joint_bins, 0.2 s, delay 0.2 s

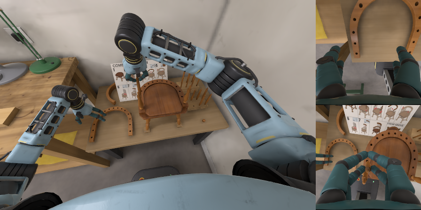R joints 85 10 -69 91 61 -99 152, 524 34 402, 43 7 -90, 18 -98 1, 0, tips 19 -7 131, 19 6 130, -19 12 131, -19 -14 131. L joints 26 44 -23 95 50 -102 110, 474 334 160, 0 0 -100, 0 -100 0, 112, tips 19 66 131, 19 -66 131, -19 -66 131, -19 66 131. Torso joints 625. Base. Head -8 54. Camera 126 -8 715, 58 -8 -81, -14 -99 0

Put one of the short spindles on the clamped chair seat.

128 127 128 128 128 128 128 0 128 128 128 128 128 128 128 128 128 128 128 128 128 128 128 128 128 128 128 255 128 128 128 128 128 128 128 128 128 128 128 128 128 128 128 128 128 128
